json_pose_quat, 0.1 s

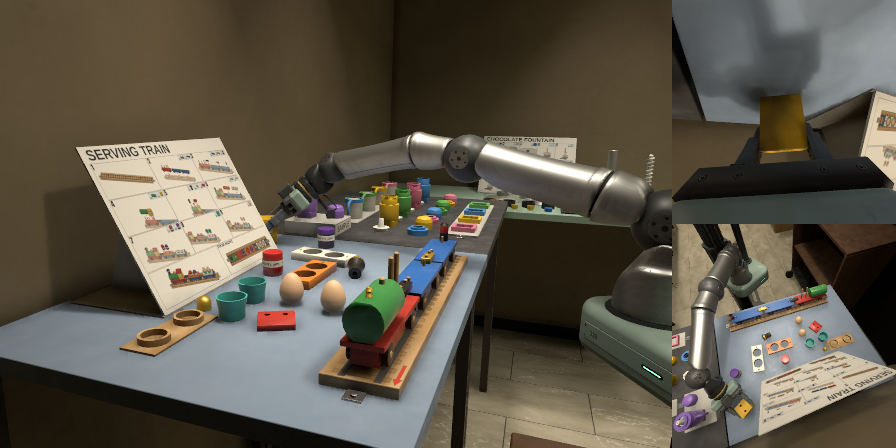R 703 -537 45, 77 1 -64, -1 100 0, 52. Camera 742 759 318, -16 -97 -20, -99 16 1
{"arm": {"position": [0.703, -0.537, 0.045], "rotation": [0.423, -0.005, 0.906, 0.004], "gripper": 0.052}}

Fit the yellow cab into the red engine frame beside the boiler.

{"arm": {"position": [0.703, -0.537, 0.058], "gripper": 0.042}}
